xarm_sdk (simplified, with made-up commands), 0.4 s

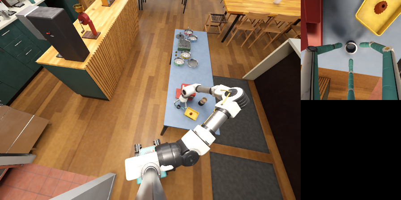R 456 -433 56, 0 0 -100, -76 65 0, 61, tips 0 -37 199, 33 18 199, -32 19 199. Base. Camera 58 -25 1087, 46 -10 -89, -21 -98 -1
arm.set_servo_cartesian([455.9, -433.2, 56.0, -180.0, -0.3, -130.8])
arm.set_gripper_position(298)
arm.move_thumb(0.0, -36.7, 199.3)
arm.move_index(32.6, 18.4, 198.9)
arm.move_middle(-31.8, 18.8, 199.2)
base.move(0.0, 0.0, 0.0)

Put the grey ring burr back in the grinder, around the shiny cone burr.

arm.set_servo_cartesian([455.7, -433.8, 26.8, -180.1, -0.3, -123.8])
arm.set_gripper_position(300)
arm.move_thumb(0.0, -37.0, 199.4)
arm.move_index(32.8, 18.6, 198.9)
arm.move_middle(-31.8, 19.1, 199.2)
base.move(0.0, 0.1, 0.0)
